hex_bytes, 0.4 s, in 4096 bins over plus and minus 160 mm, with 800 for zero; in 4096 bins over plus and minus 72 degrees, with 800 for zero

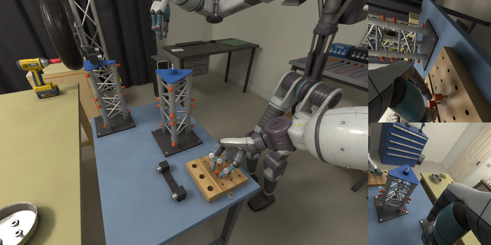R -108 149 932, 0 100 0, -40 0 -92, 11, tips 22 36 153, 23 81 155, 8 54 92. L 122 521 403, -53 70 -47, 66 0 -75, 8, tips 22 -38 153, 23 -78 155, 9 -55 93. Base. Camera 1283, 0 60 80, 100 1 0

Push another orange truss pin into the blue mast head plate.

800800800800800800E6E800800800800800800800800800800800800800800800FFF8037C380081282F801800800800800800800
